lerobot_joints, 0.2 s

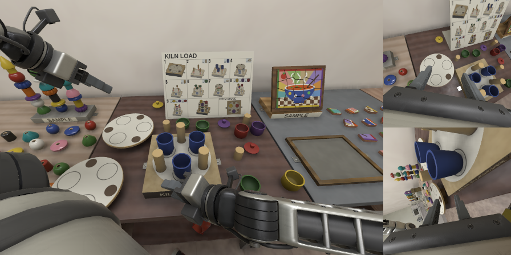R joints 69 13 -103 121 -150 34 124, 235 180 97, 0 85 -53, 11 -52 -84, 34. L joints 130 122 -92 131 -93 89 11, 302 468 276, 64 3 -77, 5 -100 0, 71. Torso joints 373. Base. Head 32 43. Camera 111 44 472, 63 39 -68, 53 -85 0
{"right_j1.pos": 69.2, "right_j2.pos": 13.0, "right_j3.pos": -103.3, "right_j4.pos": 120.9, "right_j5.pos": -149.5, "right_j6.pos": 33.9, "right_j7.pos": 123.8, "right_grip.pos": 31, "left_j1.pos": 130.1, "left_j2.pos": 121.6, "left_j3.pos": -91.8, "left_j4.pos": 130.6, "left_j5.pos": -93.0, "left_j6.pos": 89.1, "left_j7.pos": 11.1, "left_grip.pos": 65, "t1.pos": 372.5, "forward.pos": 0.0, "left.pos": 0.0, "turn_left.pos": 0.0, "pan.pos": 31.8, "tilt.pos": 42.5}

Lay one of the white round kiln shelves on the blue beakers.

{"right_j1.pos": 56.0, "right_j2.pos": 7.8, "right_j3.pos": -100.2, "right_j4.pos": 116.0, "right_j5.pos": -155.0, "right_j6.pos": 35.0, "right_j7.pos": 120.1, "right_grip.pos": 31, "left_j1.pos": 130.1, "left_j2.pos": 121.6, "left_j3.pos": -91.9, "left_j4.pos": 130.6, "left_j5.pos": -93.0, "left_j6.pos": 89.0, "left_j7.pos": 11.1, "left_grip.pos": 65, "t1.pos": 372.9, "forward.pos": 0.0, "left.pos": 0.0, "turn_left.pos": 0.0, "pan.pos": 31.9, "tilt.pos": 42.4}
